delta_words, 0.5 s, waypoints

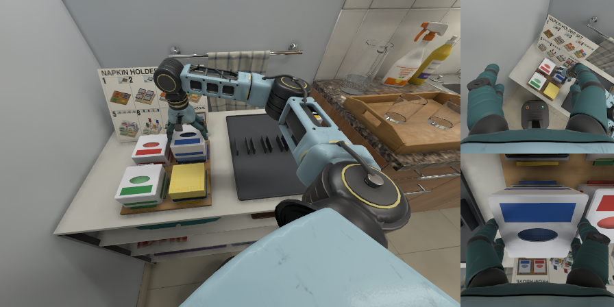R -156 387 430, -1 100 9, -99 0 -11, 112, tips 18 -64 131, 19 66 130, -19 65 131, -19 -64 131. L -282 -107 195, -37 77 52, 77 -6 63, 112, tips 19 66 131, 19 -66 131, -19 -66 131, -19 66 131. Base. Head -41 49. Camera 503, 0 75 66, 100 0 0

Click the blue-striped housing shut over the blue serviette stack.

R down 14 close 12t500528505i500454504m500455504r500544503 L right 0 B500500500
